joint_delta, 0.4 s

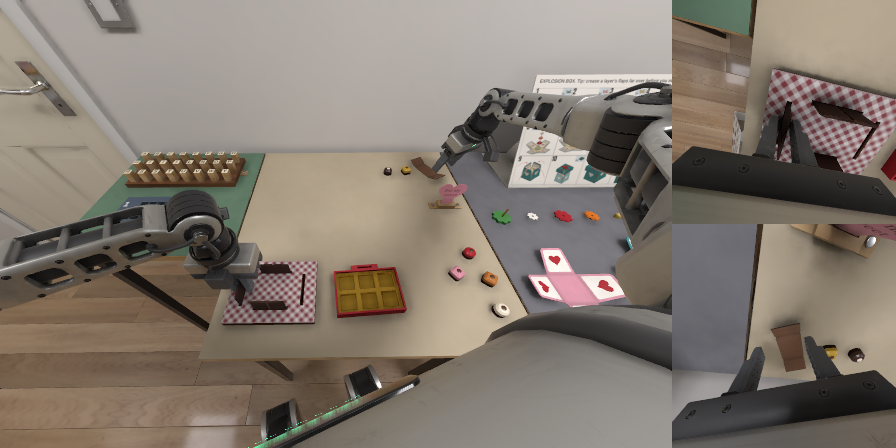R joints 84 58 -106 45 -69 57 -28, 550 -542 853, 30 5 -95, -17 99 0, 57. L joints 71 32 -91 110 -108 86 -120, 368 88 827, -2 1 -100, -33 -95 0, 18. Torso joints 398. Base. Head -20 50. Camera 112 -26 1267, 60 -22 -77, -34 -94 0

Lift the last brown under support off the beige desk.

R500500500501500500500500 L525514527527534517508500 B500500500 E501500
